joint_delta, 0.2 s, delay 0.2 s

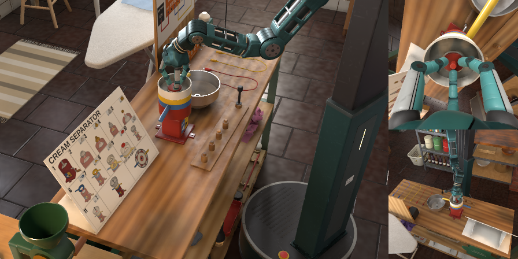R joints -59 28 85 -20 -74 -151, 377 425 237, 4 3 -100, -87 -49 -5, 23, tips 0 -20 153, 17 10 152, -17 10 153. Torso joints 828. Base. Camera -805 1340 1290, 58 -49 -65, -64 -77 1

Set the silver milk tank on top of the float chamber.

R500505514502482493499t500500500i500500500m499500500 B500500500
